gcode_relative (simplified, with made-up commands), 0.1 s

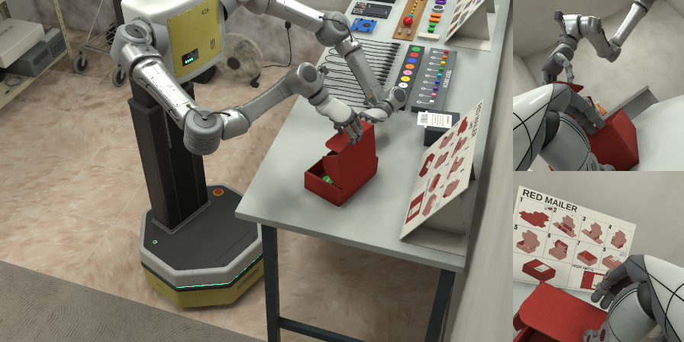R 667 86 1041, 8 26 -96, 100 -2 8, 37, tips 14 24 134, 25 78 135, 7 78 135, -11 78 131. L 600 232 878, 3 -76 -65, -3 65 -76, 52, tips 13 -17 134, 25 -85 135, 6 -85 135, -11 -85 132. Base. Camera 1483 -1186 2240, -51 54 -67, 75 66 -4

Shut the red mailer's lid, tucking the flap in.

T1 G91 G1 X-9.1 Y-0.6 Z-8.2 A0.0 B-2.2 C-0.2 S38.0
T2 G91 G1 X-0.3 Y-0.1 Z0.3 A0.0 B0.0 C0.0 S36.9
